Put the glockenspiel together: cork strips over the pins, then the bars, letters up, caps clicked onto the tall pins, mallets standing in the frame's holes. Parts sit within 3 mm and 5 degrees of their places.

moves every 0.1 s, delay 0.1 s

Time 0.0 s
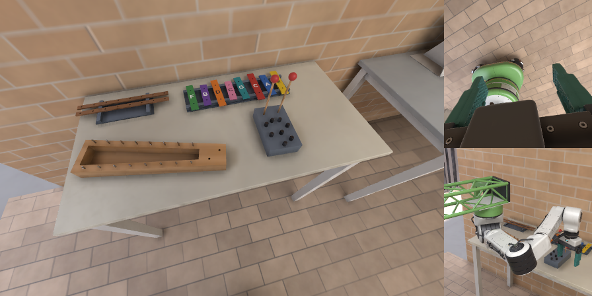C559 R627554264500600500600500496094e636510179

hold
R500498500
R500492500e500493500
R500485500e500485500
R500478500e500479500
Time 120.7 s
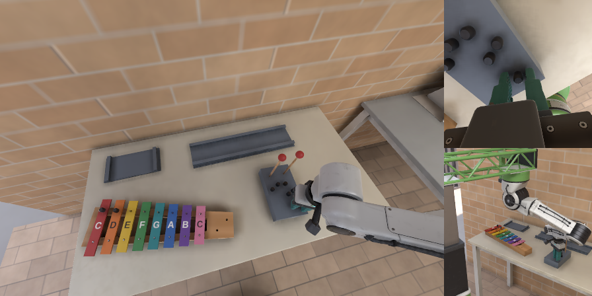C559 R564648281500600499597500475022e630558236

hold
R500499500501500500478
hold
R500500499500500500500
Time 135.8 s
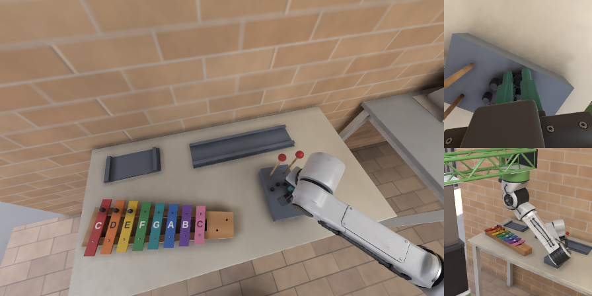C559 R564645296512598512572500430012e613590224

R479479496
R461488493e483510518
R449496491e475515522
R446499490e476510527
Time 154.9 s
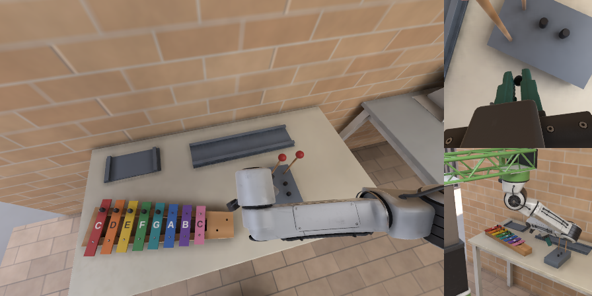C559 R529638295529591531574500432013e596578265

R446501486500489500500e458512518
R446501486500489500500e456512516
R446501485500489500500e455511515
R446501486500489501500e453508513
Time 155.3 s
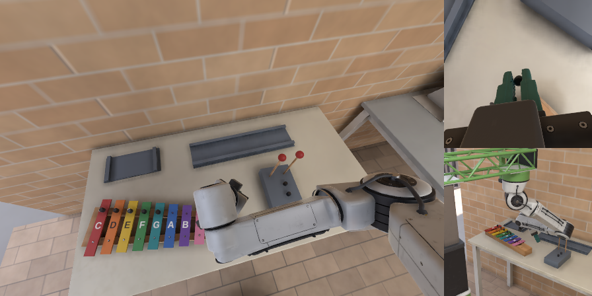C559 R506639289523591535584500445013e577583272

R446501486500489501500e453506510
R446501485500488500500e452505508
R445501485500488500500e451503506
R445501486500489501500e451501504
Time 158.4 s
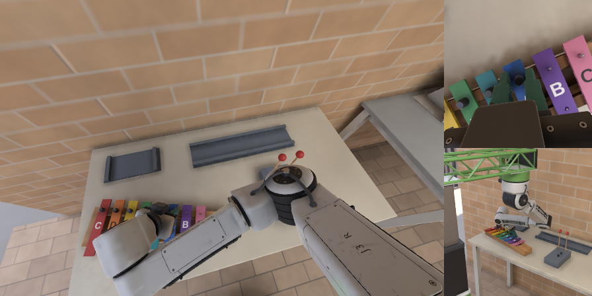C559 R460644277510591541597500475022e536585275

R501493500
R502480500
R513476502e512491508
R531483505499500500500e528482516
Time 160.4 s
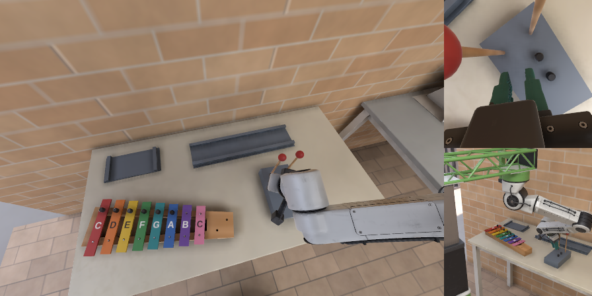C559 R552640300509594534597500475022e621550257

R523501509499500500500e512495485
R510500504e505500492
Re502501497
hold
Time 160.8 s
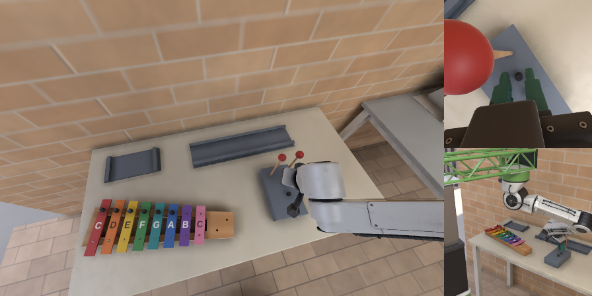C559 R558640302508594533597500475022e624549253

hold
R499508500
R499515500
R499517500
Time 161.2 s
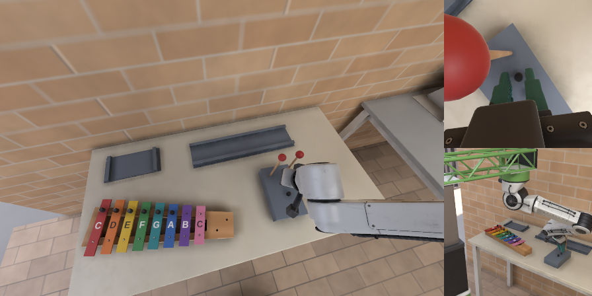C559 R558643302509594533597500475022e623552253

R500514500e498515494
R500508500
R500502500
hold
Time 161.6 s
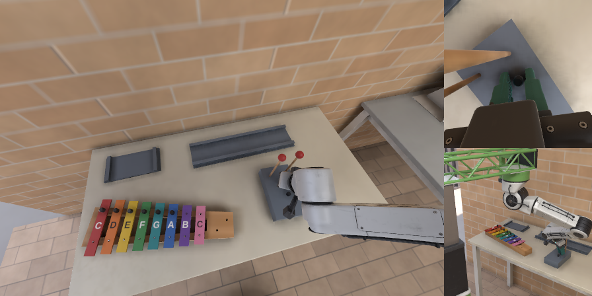C559 R558647302509594533597500475022e623556251

R499500500500500500478
R500500500
hold
hold
hold
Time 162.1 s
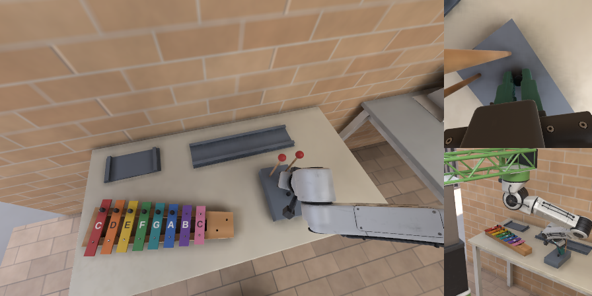C559 R558647302509594533597500475013e623556251

hold
R500497500
R499486499
R496475498
R480478492e496495510
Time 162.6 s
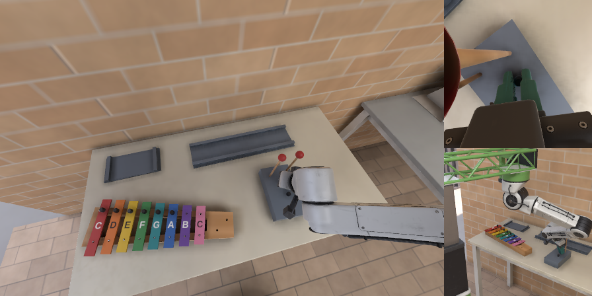C559 R557645302509594533597500475012e623555251

R463489485e484510519
R452496480e475523523
R449499479e469528523
R447501479e464530524
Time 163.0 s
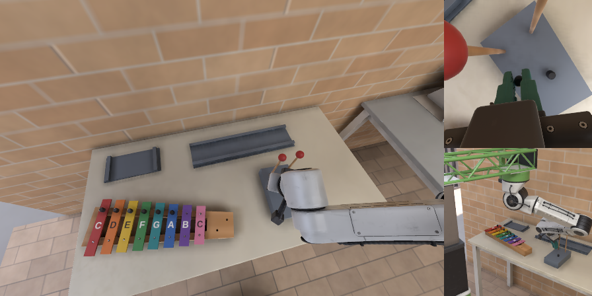C559 R541639295509594533597500475012e614560260

R447501479e459530523
R447501481e456529522
R446501483e452529519
R446502484e448527517
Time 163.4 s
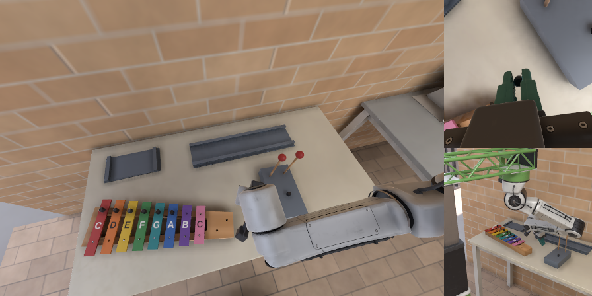C559 R519639287509594533597500475012e595573269

R445501485e446524514
R445501487e445522511
R445501489e444519508
R445501490e444516505
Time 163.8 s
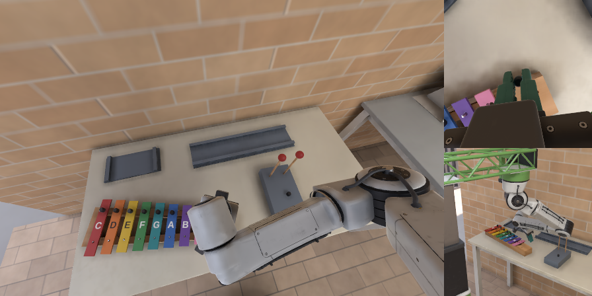C559 R495640281509594533597499475012e571583274

R446501490e446512502
R456501491e456508501
R468500494e469504500
R483500497
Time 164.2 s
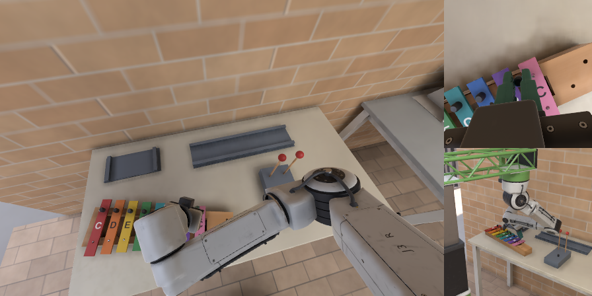C559 R474640277509594533597499475012e551587275

hold
hold
hold
R500501500
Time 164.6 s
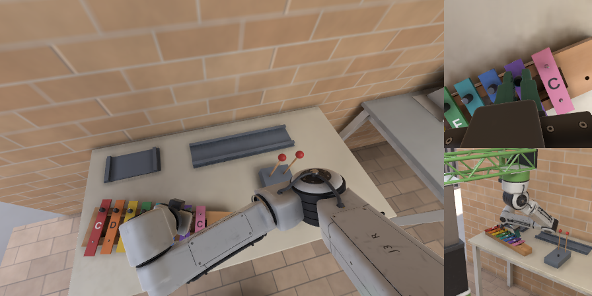C559 R472641276509594533597500475012e550587275

R500503500
R500507500
R500510500
R500511500
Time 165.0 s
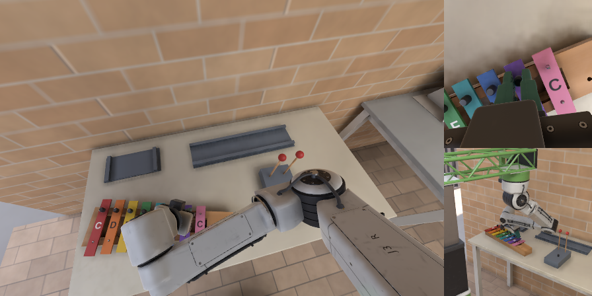C559 R472643276509594533597499475012e550588274

R500510500
R500508500
R500507500
R500503500
R500500500e501498503
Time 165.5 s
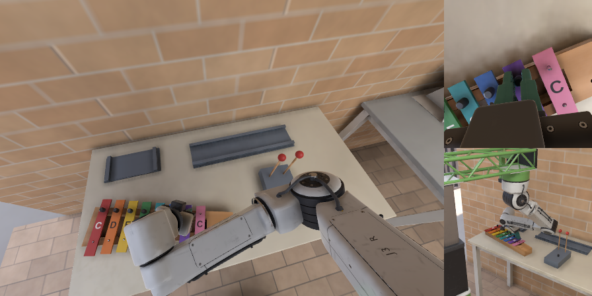C559 R471645276509594534597500475012e550588273

R500499500
hold
hold
R500499500500500500510
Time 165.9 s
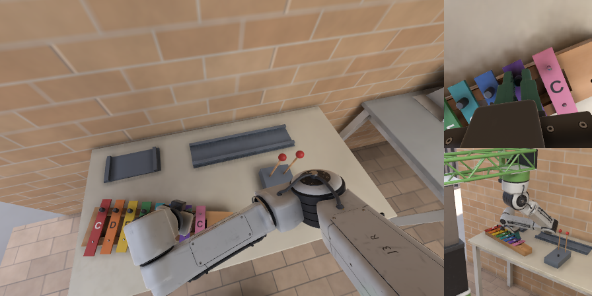C559 R472644276509594533597500475012e550588274

hold
hold
hold
hold
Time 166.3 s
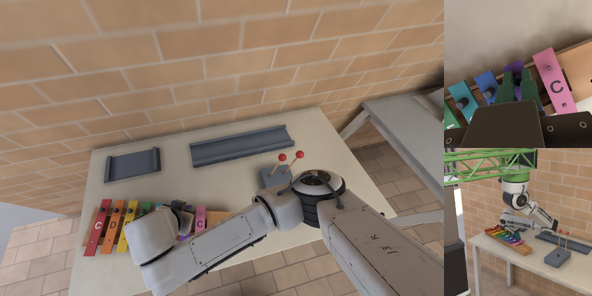C559 R472644276509594533597500475019e550588274

hold
R500493500
R501481500e501492506
R508477501499500501500e507481515
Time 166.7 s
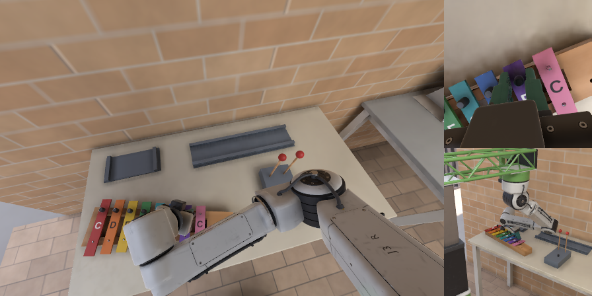C559 R472642276509594533597500475022e550586275

R521482504498500501500e520474519
R534491506496500501500e536480511
R543499507495500501500e548488501
R548503508494500501500e554491494
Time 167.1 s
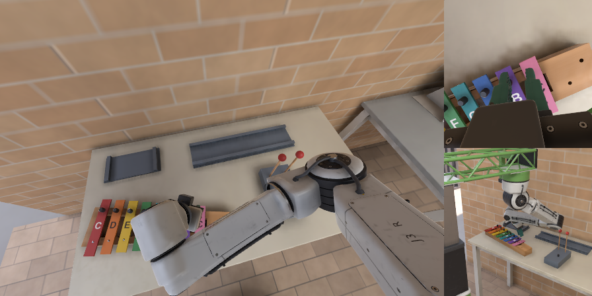C559 R482636278507595529597500476022e564578280

R550504509494500501500e556489490
R551503509494500501500e556486486
R551503508494500501500e555490479
R550503508494500501500
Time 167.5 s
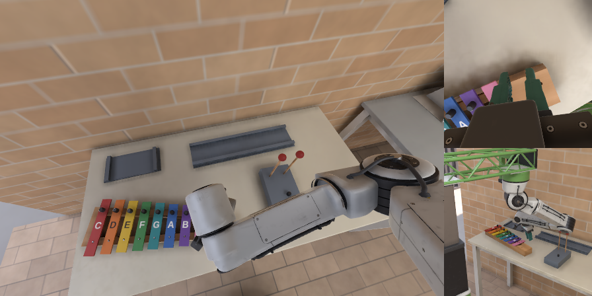C559 R501637282505597522597500476022e583574276

R550503509495500501500
R551503509495500501500
R551503508494501501500e543477475
R550503508494501501500e538475476
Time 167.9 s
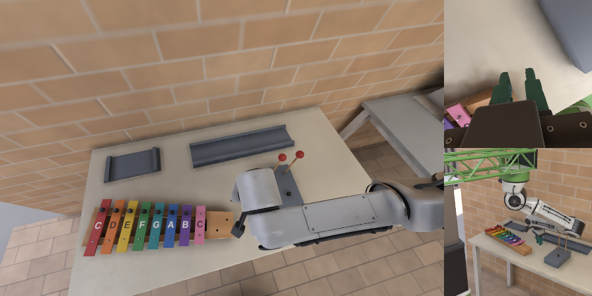C559 R525639286503599513597500476022e609566263

R550503509494500501500e534477475
R550503509494500502500e531477475
R550503509495500502500e527475477
R543502507495500501500
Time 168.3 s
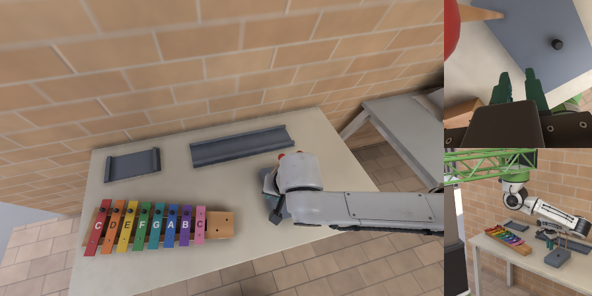C559 R547640290501600505597500475022e622555252

R532502505496500500500
R518501503
R508500502
R502499501500500500500
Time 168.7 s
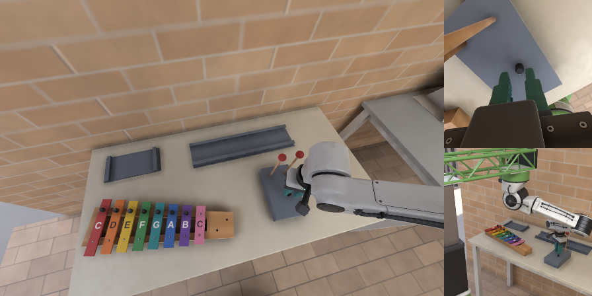C559 R558641292500600500597500475022e626552249

hold
hold
R499508500
R498515500
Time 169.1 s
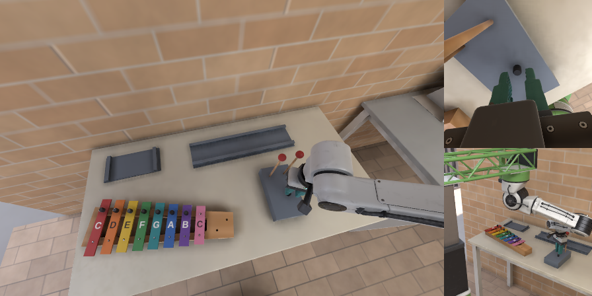C559 R559641292500600500597500475022e626552248

R499517500
R500514499
R500508500
hold
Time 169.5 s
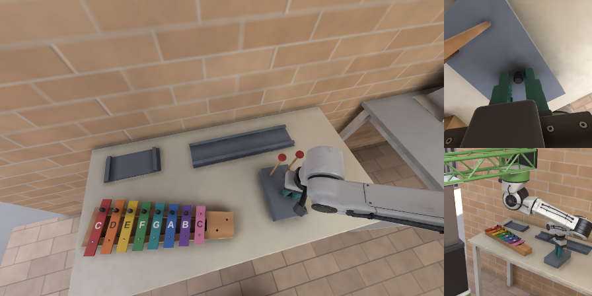C559 R559648292500600500597500475022e624556248

R500500500
R500500499500500500478
hold
hold
hold
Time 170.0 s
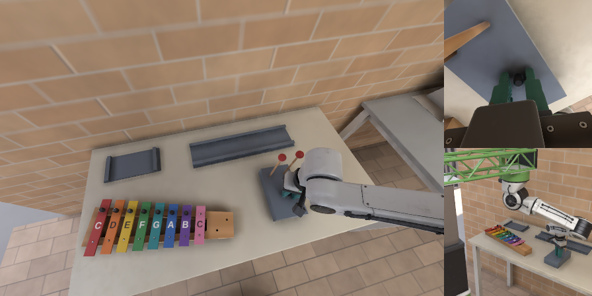C559 R559648292500600500597500475015e624556248

hold
hold
R500497500
R499486500
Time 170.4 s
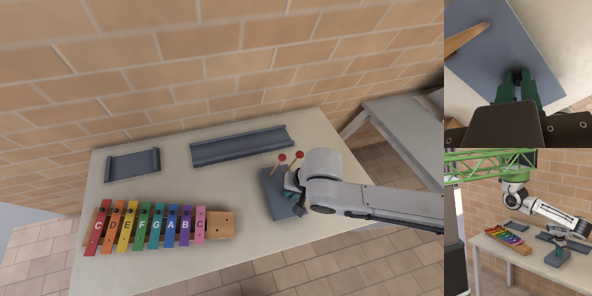C559 R559648292500600500597500475013e624556248

R495475499e503484505
R479478496e496492512
R461489492e485508520
R449497489e476519526
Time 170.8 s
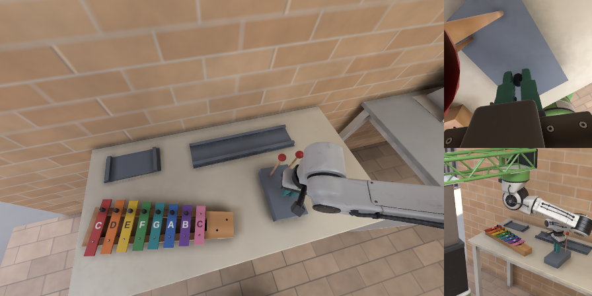C559 R550640290500600500597500475013e622554253

R445500488e470522528
R444501488e466523528
R445501487e462523527
R445501488e459522526
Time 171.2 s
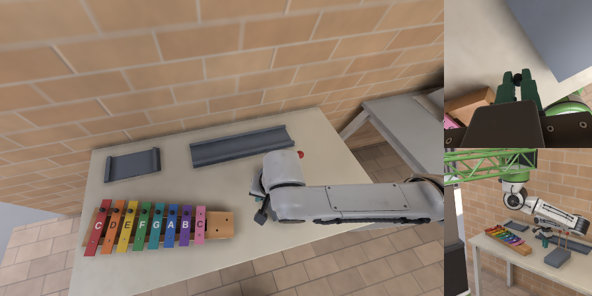C559 R526640285500600500597500475013e607564265

R445501488e456521524
R444502488500500501500e453520522
R444502487e451519519
R445501488e449518516
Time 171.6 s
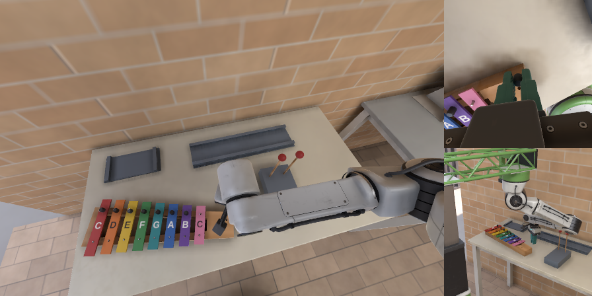C559 R502641279500600500597500475013e587573275

R447500488e450515513
R458501490e459511509
R471501493e471506505
R485500497
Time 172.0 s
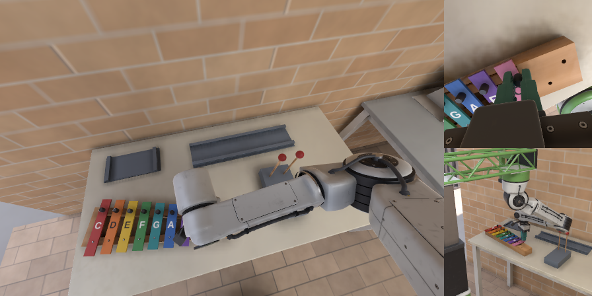C559 R484642275500600500597500475013e569577279

R495499499
hold
hold
R500502500
R500504500
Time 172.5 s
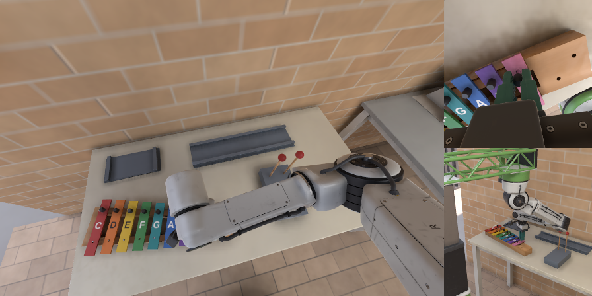C559 R483642275500600500597500475013e568578279

R500507499
R500509499
R501511500
R500511500
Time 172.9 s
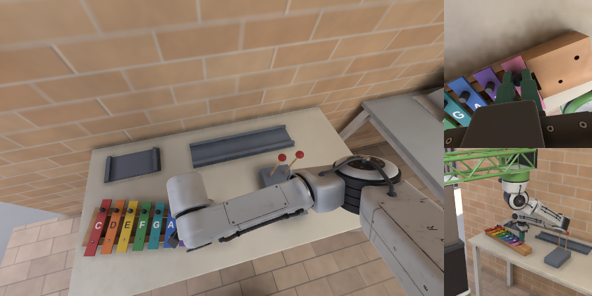C559 R483645275500600500597500475013e568579278

R500508500
R500507500
R500503500
R500500500
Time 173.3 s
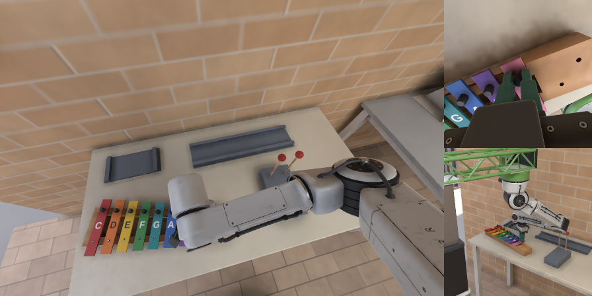C559 R483646275500600500597500475013e568580278

R500499500
hold
hold
R500499500500500499510
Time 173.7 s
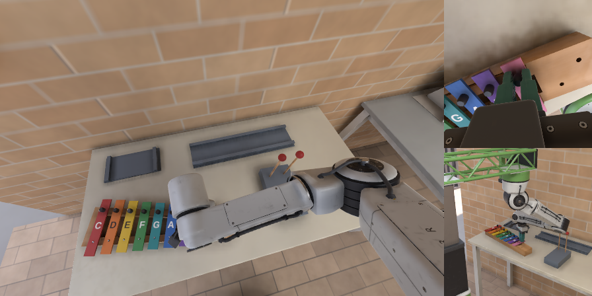C559 R483646275499600500597500475013e568580277

R500499500500500499509
R500499500500500500500
hold
hold
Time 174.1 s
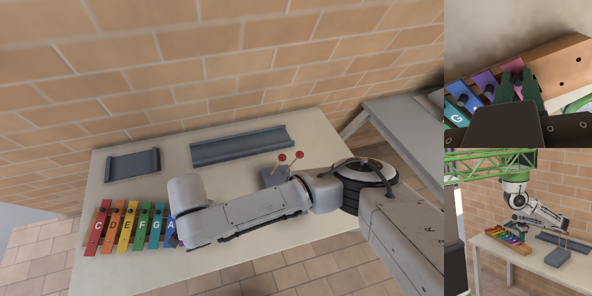C559 R483646275500600500597500475022e568580278

hold
R500493500
R500480500e501491507
R500471500e501488509
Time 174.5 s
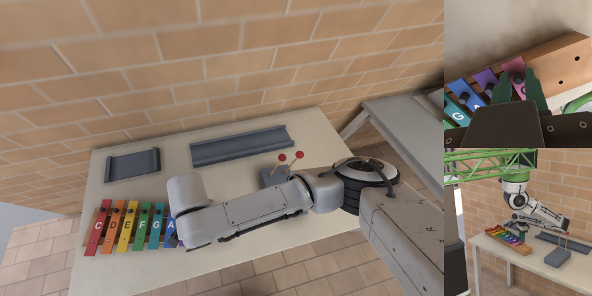C559 R483642275500600500597500475022e568578279

R500471499e500489507
R500479499e500492505
hold
R500498500
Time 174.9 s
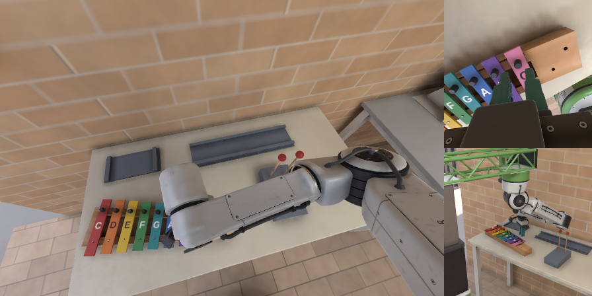C559 R483633275500600500597500475022e568575281

hold
hold
B496498500
B487492500
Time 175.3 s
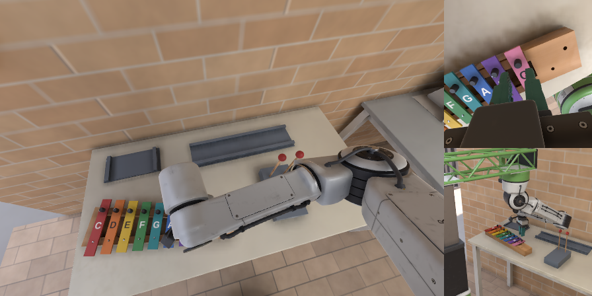C560 R483633275500600500597500475022e569574281

B477486500
B473484500
B478487500
B489493500
